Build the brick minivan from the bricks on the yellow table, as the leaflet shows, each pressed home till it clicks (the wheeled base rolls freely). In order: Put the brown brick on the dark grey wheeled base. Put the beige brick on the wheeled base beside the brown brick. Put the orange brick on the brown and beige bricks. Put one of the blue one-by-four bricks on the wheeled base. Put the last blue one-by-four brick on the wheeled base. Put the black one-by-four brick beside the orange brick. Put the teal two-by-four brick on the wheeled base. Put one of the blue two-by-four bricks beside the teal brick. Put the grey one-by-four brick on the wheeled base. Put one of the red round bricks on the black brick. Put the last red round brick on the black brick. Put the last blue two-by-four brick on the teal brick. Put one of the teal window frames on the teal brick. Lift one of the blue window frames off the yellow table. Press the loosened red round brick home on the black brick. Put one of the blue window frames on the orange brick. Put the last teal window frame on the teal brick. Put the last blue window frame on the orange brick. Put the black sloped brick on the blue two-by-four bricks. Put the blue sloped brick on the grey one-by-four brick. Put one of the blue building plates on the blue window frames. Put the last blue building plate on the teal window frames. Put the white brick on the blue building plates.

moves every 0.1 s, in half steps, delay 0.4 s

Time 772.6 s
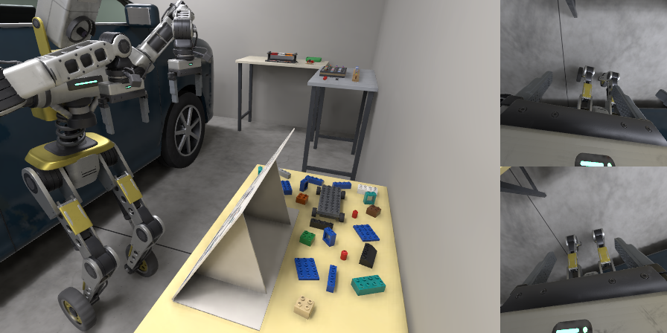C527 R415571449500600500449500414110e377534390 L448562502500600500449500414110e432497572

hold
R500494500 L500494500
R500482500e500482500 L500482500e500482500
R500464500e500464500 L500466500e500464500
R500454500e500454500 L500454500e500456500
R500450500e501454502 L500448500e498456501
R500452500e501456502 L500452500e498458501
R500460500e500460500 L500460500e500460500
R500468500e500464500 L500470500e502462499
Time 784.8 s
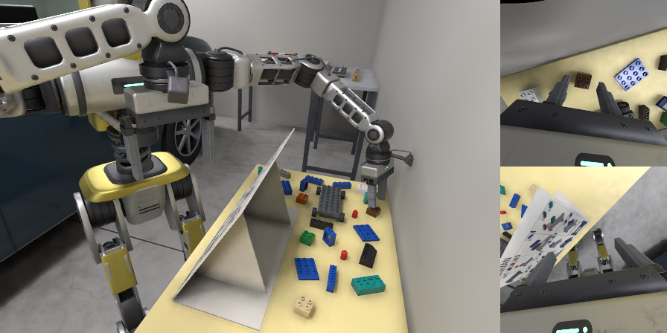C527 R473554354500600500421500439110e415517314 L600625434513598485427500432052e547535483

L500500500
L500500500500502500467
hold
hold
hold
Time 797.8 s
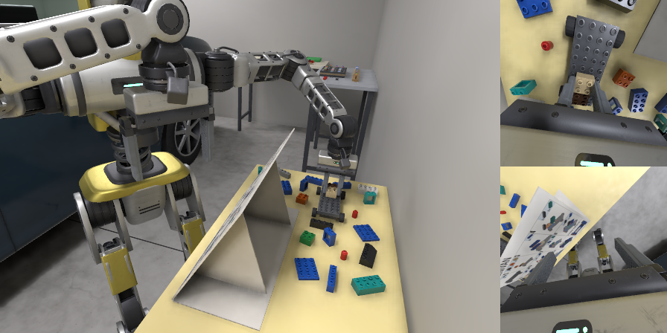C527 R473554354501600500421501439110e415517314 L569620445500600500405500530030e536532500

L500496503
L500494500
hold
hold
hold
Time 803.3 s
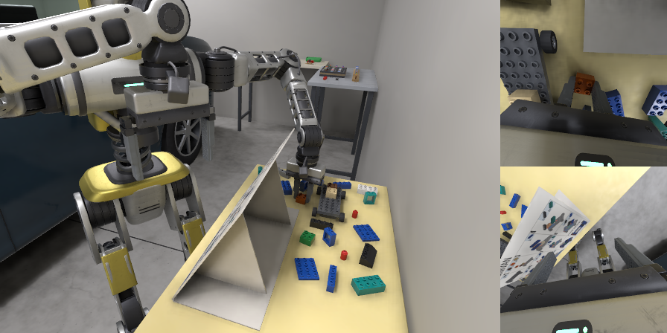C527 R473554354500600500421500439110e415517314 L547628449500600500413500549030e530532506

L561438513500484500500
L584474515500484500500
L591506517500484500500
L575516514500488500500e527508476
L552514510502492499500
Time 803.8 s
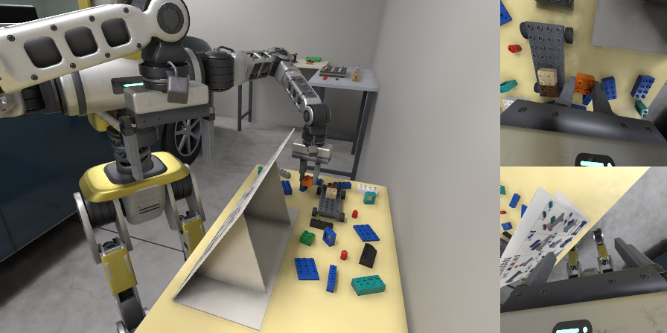C527 R473554354500600500421500439110e415517314 L554610450500600500408500539030e523532511

L527508504
L508504504500498500500
hold
L500500500
hold
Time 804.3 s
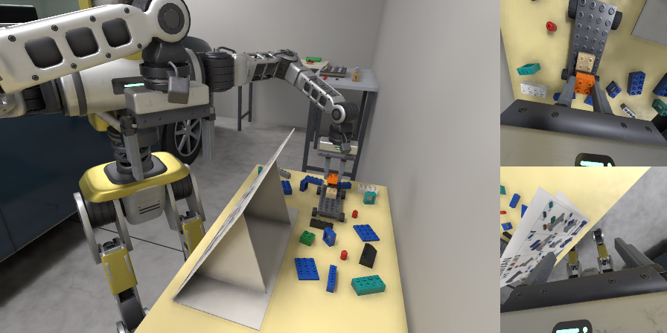C527 R473554354500600500421500439110e415517314 L571612453500600500405500530030e529532507

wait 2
L499510498
L499518498
L500514500
L502508499
hold
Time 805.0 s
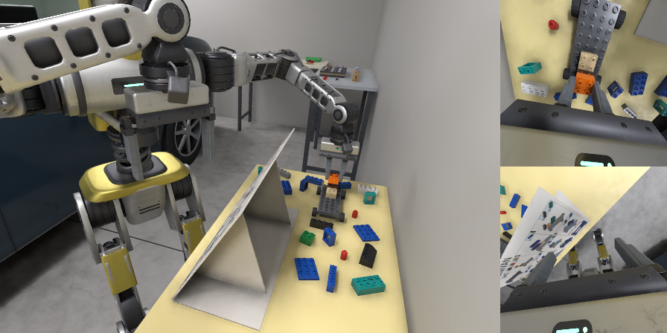C527 R473554354500600500421500439110e415517314 L571613453500600500404500530030e530532506

L500504500
L500512500
L500520500
L500520503
L501514504
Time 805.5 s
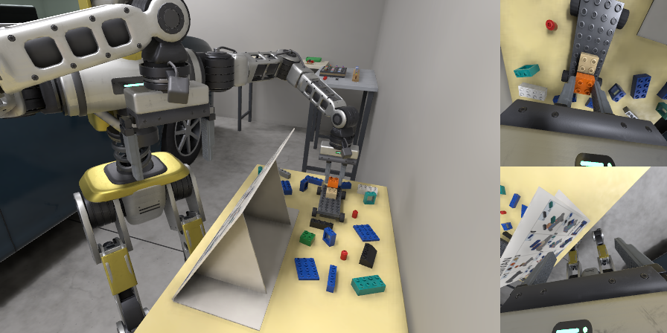C527 R473554354500600500421500439110e415517314 L571616453500600500405500530030e531532505

L501508504
L500502503
L500500500
hold
hold
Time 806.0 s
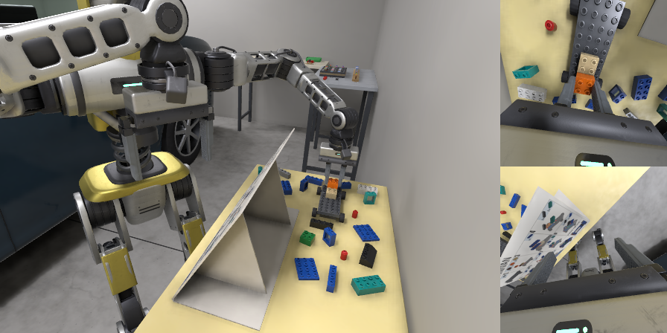C527 R472554354501600500421501439110e415517314 L571617453500600500405500530030e531532505

hold
L500500500500500500511
hold
hold
hold
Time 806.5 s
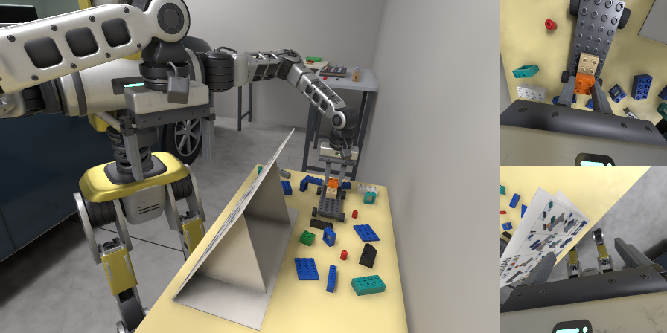C527 R473554354500600500421500439110e415517314 L571617453500600500405500530030e531532505

L500490500
L500472500
L509462511500494500500
L525466534500484500500
L537486550500474500539e483504514
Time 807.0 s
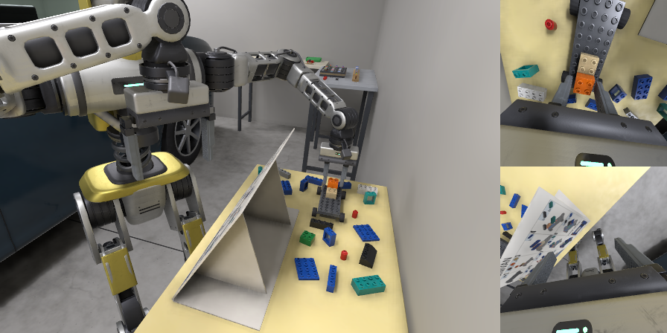C527 R473554354500600500421500439110e415517314 L571616453500600500405500530041e531532505

L543514560500470500500e494506505
L542536559500472500500e503502498
L538546551500474500500e510504490
L531544539502478499500
L521534527502482499500
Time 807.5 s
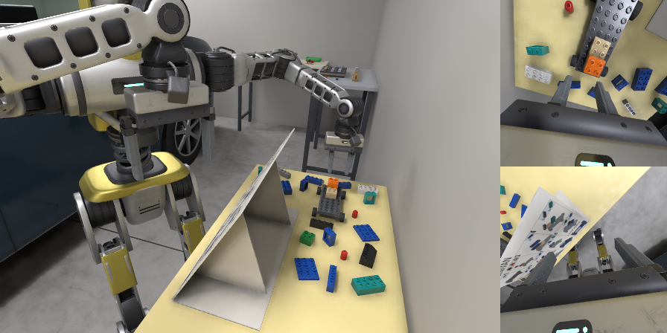C527 R473554354500600500421500439110e415517314 L578611463500600500401500513074e527533508

L511522517500488500500
hold
hold
L500500500
hold
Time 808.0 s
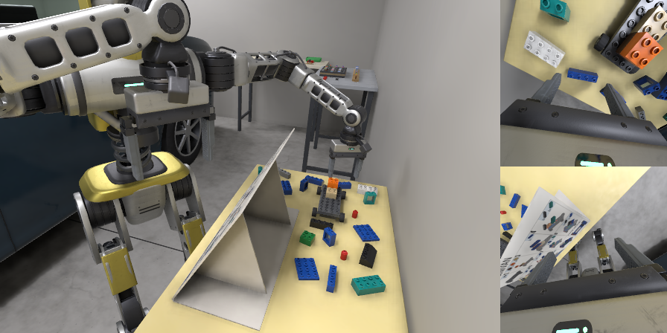C527 R473554354500600500421500439110e415517314 L586621473500600500400500494080e530533506

L500512500
L499532498
L499540498
L498532501
L500520503
hold
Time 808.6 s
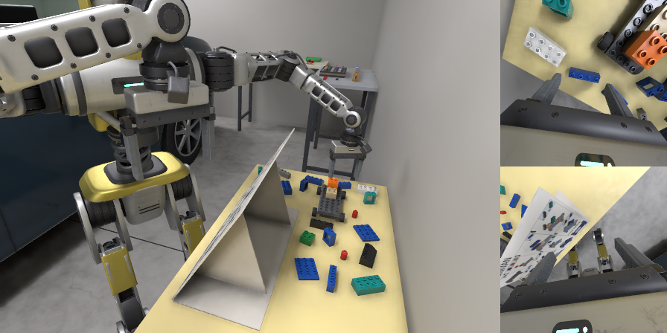C527 R473554354500600500421500439110e415517314 L586623473500600500400500493080e532533504

hold
hold
L499500498500502500470
hold
L500500500
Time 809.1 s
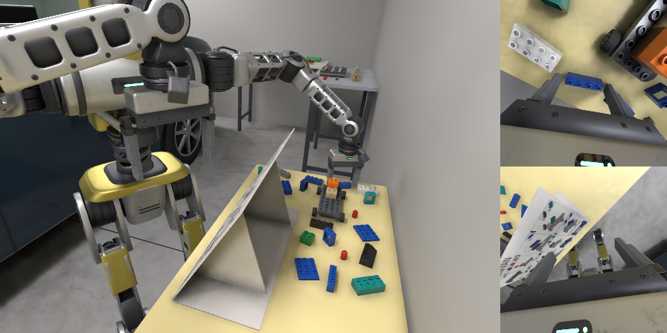C527 R473554354500600500421500439110e415517314 L586629473500600500400500494080e534533502

hold
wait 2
L500488500
L500470500500494500500
L500444500500470500500
L498420497500446500500
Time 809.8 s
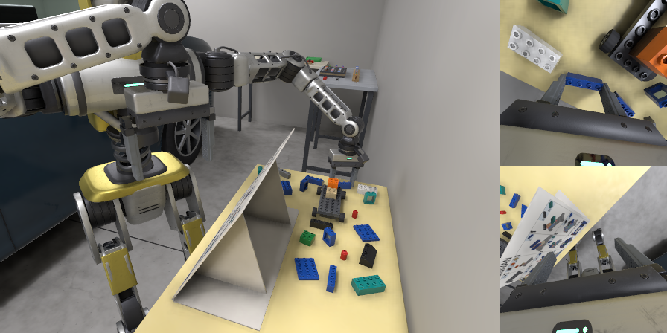C527 R473554354500600500421500439110e415517314 L585629473500600500400500495062e534533502

L486412486500432500500
L470420473500428500500e469506525
L450452453501426502500
L433484438500424503500
L428506435500428503500
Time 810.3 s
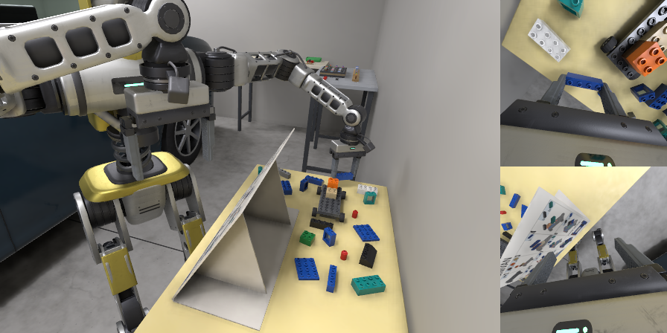C527 R473554354500600500421500439110e415517314 L585615472500600500406500467062e527532508

L433514438500432500500
L447516450500446500500
L464512465498462501500
L481508482498480501500
Le497506502
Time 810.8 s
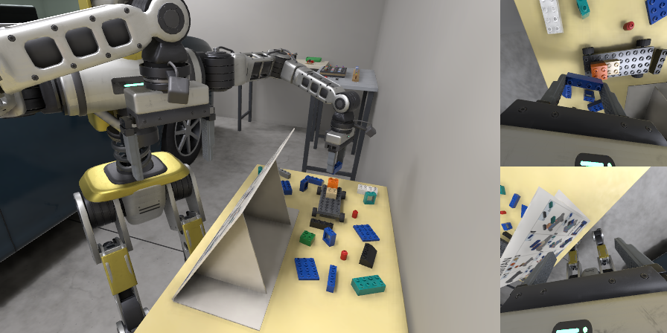C527 R473554354500600500421500439110e415517314 L569607458500600500448500414062e525532510

hold
hold
hold
L503512500
L503524500
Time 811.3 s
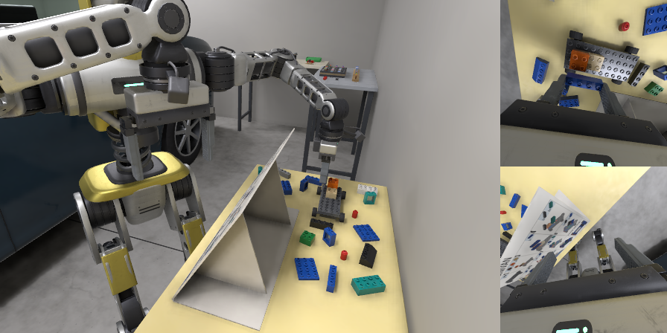C527 R473554354500600500421500439110e415517314 L563609452500600500470500405062e526533510

L502532499
L500534500
L503532500
L503526500
L502518499
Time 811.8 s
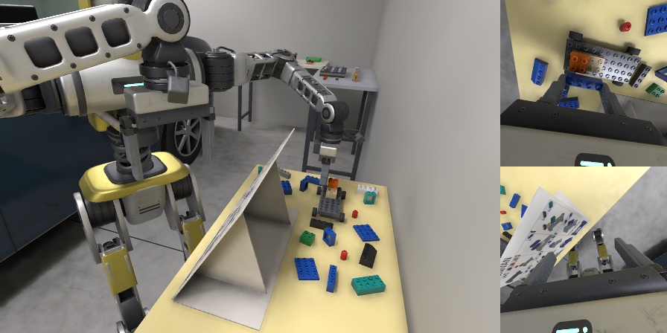C527 R473554354500600500421500439110e415517314 L563613452500600500470500405062e527533508

L499514498
L500516500
L498520501
L500518503
hold
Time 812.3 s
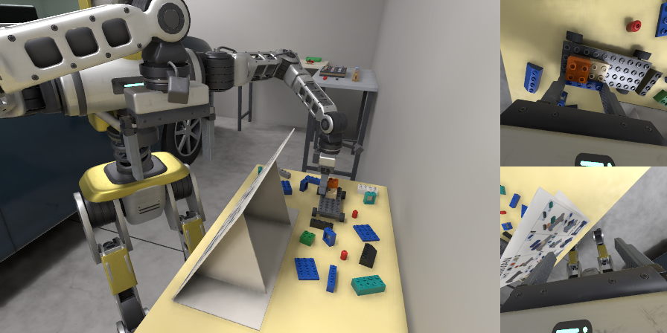C527 R473554354500600500421500439110e415517314 L563620451500600500470500405062e530532506

L501508504
L501502504
L500500503
hold
hold
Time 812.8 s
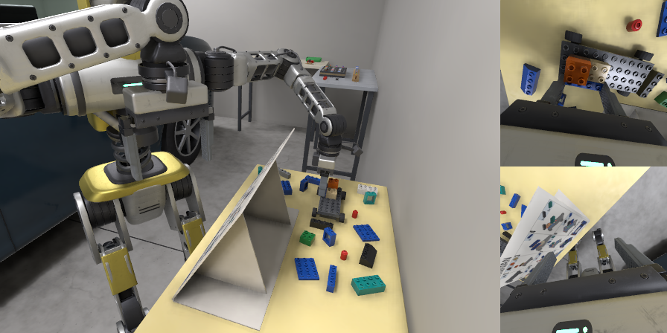C527 R472554354501600500421501439110e415517314 L563621451500600500470500405062e530532506

hold
hold
L500500500500500500511
hold
hold
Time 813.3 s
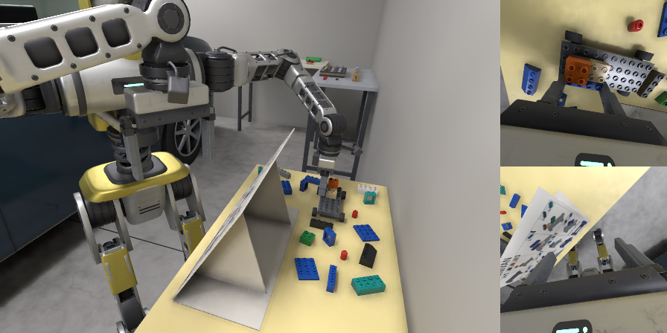C527 R473554354500600500421500439110e415517314 L563621451500600500470500405062e530532506

hold
L500490500
L500472500
L502448496e483506514
L504426489e484510512
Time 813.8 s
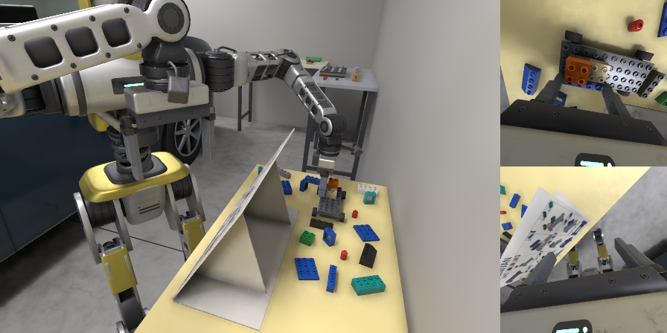C527 R473554354500600500421500439110e415517314 L563621452500600500470500405073e530532506

L513422472500500500511
L525438444
L534460421
L536484410
L525496403500502500500
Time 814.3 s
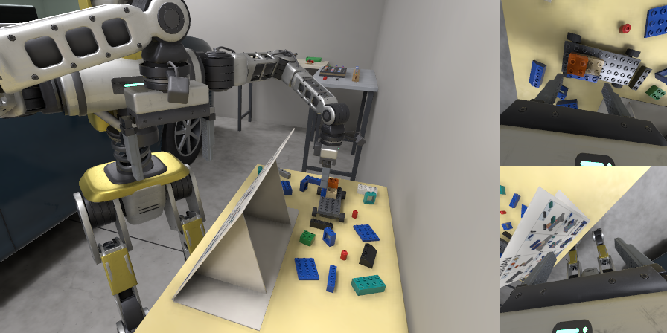C527 R473554355500600500421500439110e415517314 L564608450500600500470500405073e527533508

L511500399
L496500398
L480500401
L471502403
L467506404500502500500e529494418
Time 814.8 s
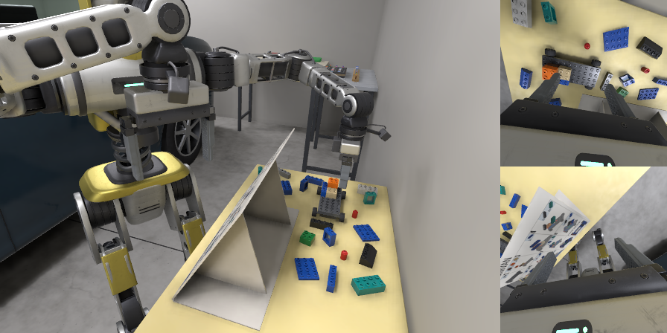C527 R473554354500600500421500439110e415517314 L572601427500600500469500405084e544531489

L463516406e524496414
L465526408e518502411
L466538412e511508412
L468548415
L469554420
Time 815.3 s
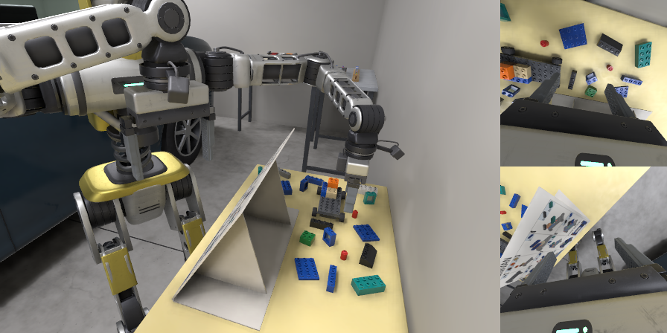C527 R473553354500600500421500439110e415517314 L565602399500600500468500405084e553530466

L470554424
L474548436499502498500
L481536451
L489522470
L496508488498500501500
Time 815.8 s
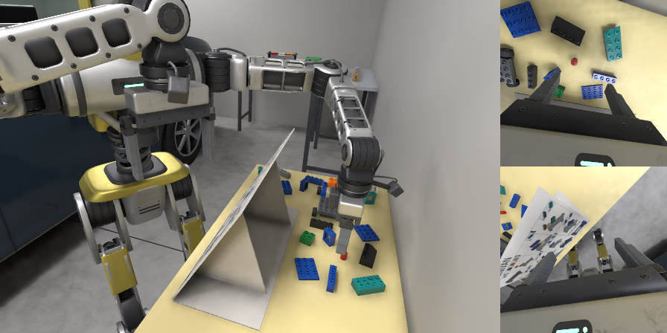C527 R473554354500600500421500439110e415517314 L556614376500600501468501405084e554535441

hold
hold
hold
hold
L500522500
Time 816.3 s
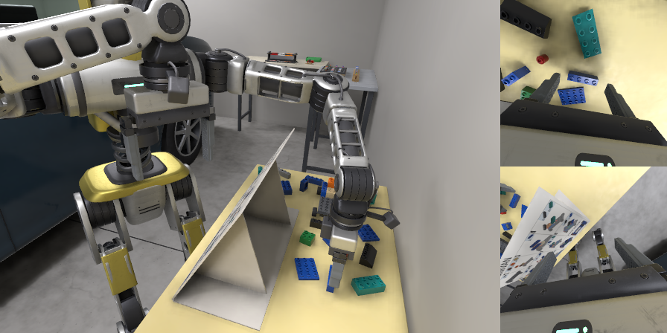C527 R473554354500600500421500439110e415517314 L552621367500600500468500405084e552539433

L500542500
L498540501
L500526500
L500514500
hold
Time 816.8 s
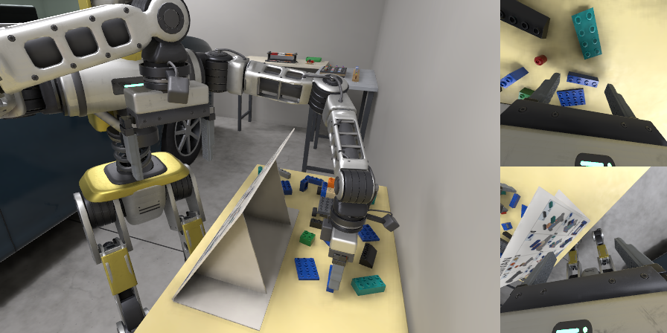C527 R473554354500600500421500439110e415517314 L552626367500600500468500405084e551541433

hold
L500500500500500500466
hold
hold
hold
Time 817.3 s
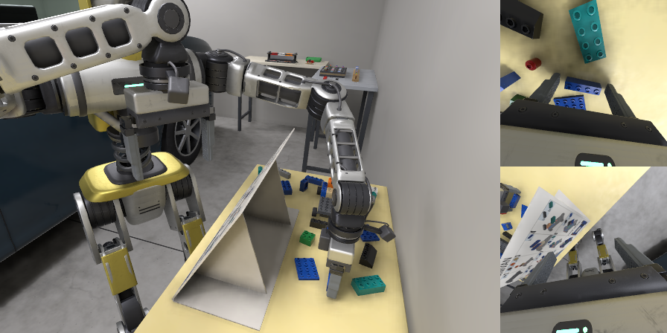C527 R473554354500600500421500439110e415517314 L552629367500600500468500405084e551543432

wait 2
L500486500
L500470500
L502444506e508466514
L507424515
L521426539
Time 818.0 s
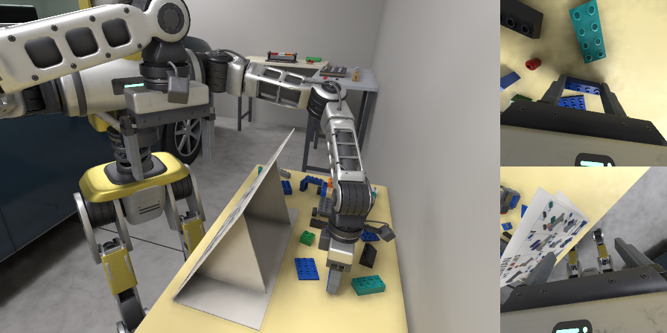C527 R473554354500600500421500439110e415517314 L552629367500600500467500405062e551543432

L535444567
L543466583
L547486591500498500500
L547498593e498488584
L547500593e491492579
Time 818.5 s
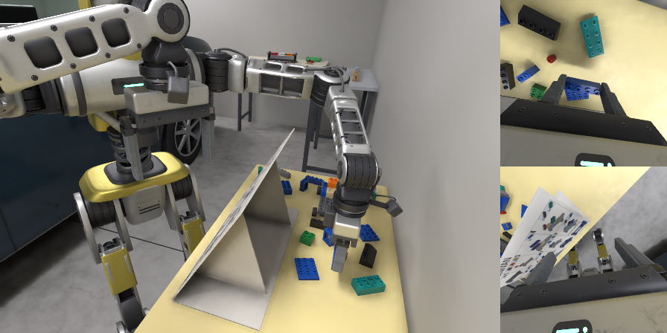C527 R473554354500600500421501439110e415517314 L556613373500600500467500405062e554534444

L542500594e487498580
L536502599
L527500601502498499500
L522500601
L517500602
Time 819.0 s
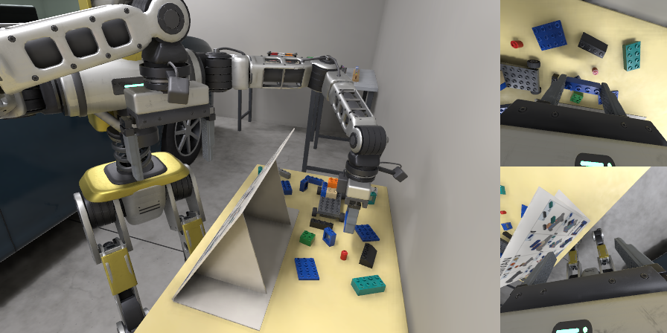C527 R473554354500600500421501439110e415517314 L568609398500600499468499405062e552532468

L513500602
L513500602501498502500
L512500595
L509500575
L506500552
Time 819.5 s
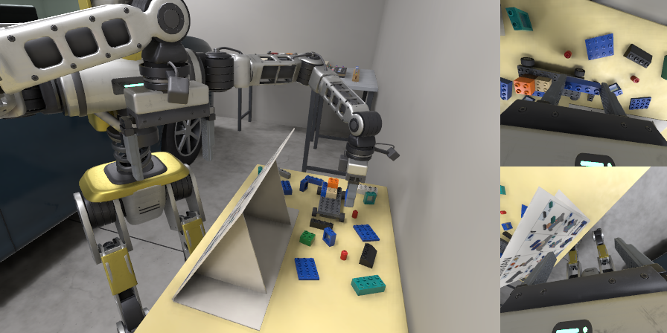C527 R473554354500600500421500439110e415517314 L575609426501600500469500405062e543532490

L504500527
hold
hold
hold
hold
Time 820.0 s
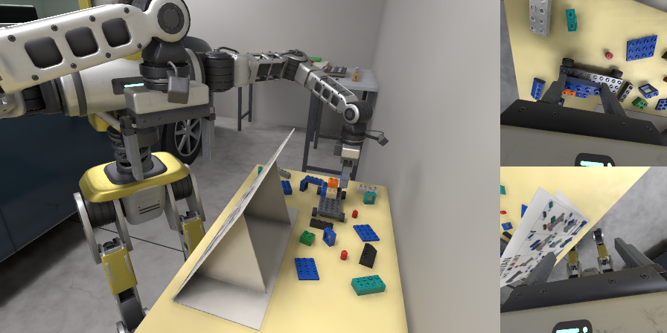C527 R473554354500600500421500439110e415517314 L577609447500600500470500405062e535532501

L500512500
L502524499
L502532499
L500536500
L498534501
L498528501
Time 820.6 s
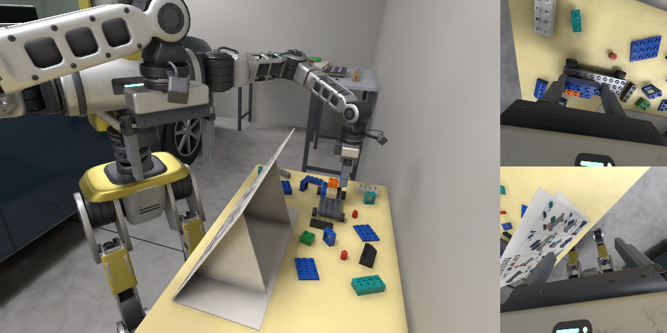C527 R473554354500600500421500439110e415517314 L577611447500600500470500405062e536532500

L498518501
L500512500
L500516500
L500520500
L501520502
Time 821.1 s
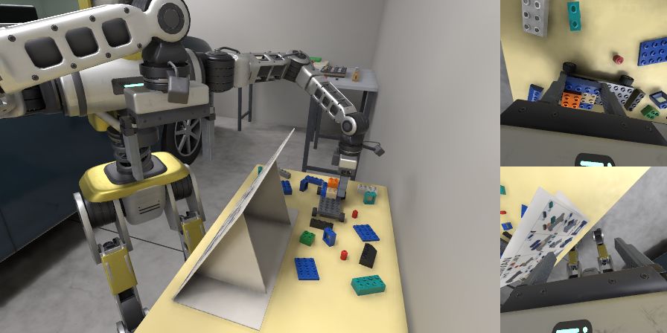C527 R473554354500600500421500439110e415517314 L577620447500600500470500405062e538532498

L501514502
L500508503
L500502503
L501502502500500500500
hold
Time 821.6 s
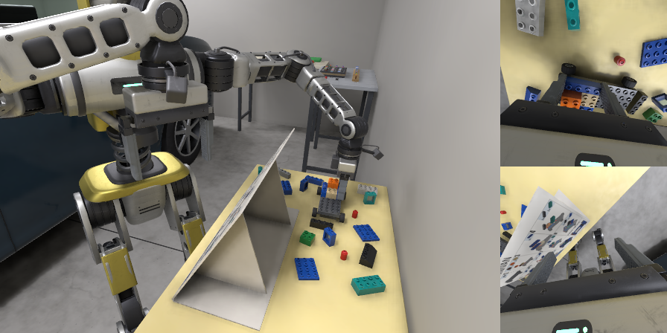C527 R472554354501600500421501439110e415517314 L577621447500600500470500405062e538532497

hold
hold
hold
L501502502500500500511
hold
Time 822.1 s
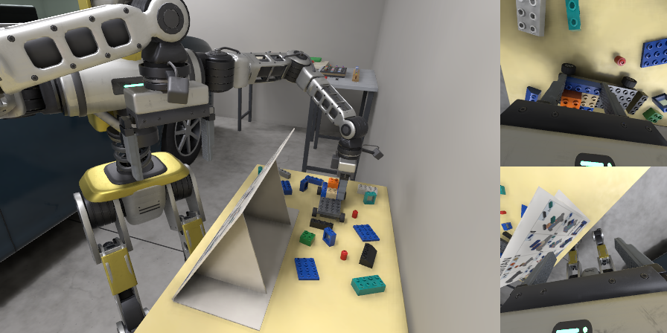C527 R473554354500600500421500439110e415517314 L577621447500600500470500405062e538532497

hold
hold
L499488498
L499470498
L500460487500516500500
L501466466500546500500
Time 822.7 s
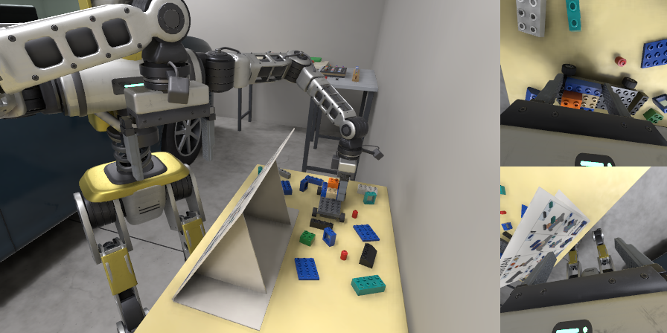C527 R473554354500600500421500439110e415517314 L577622447500600500470500405073e538532497

L498478446500570500500
L490490436500578500500
L476498435500580500511
L461502442500580500500
L450506448500582500500
